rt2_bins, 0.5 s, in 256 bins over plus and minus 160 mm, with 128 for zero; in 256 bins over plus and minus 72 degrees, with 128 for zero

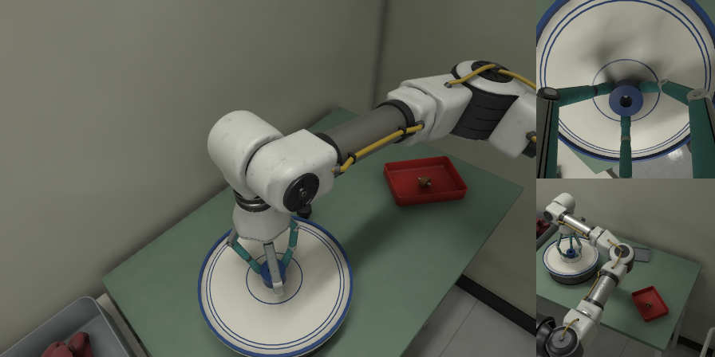R 585 118 103, -1 1 -100, -88 -47 1, 39, tips 0 -25 199, 22 14 199, -24 14 200. Base. Camera 321 304 667, 55 -44 -71, -70 -70 -11

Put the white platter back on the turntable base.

0 128 128 106 128 128 128 219 128 128 128 128 128 128 128 128 128 128 128 128
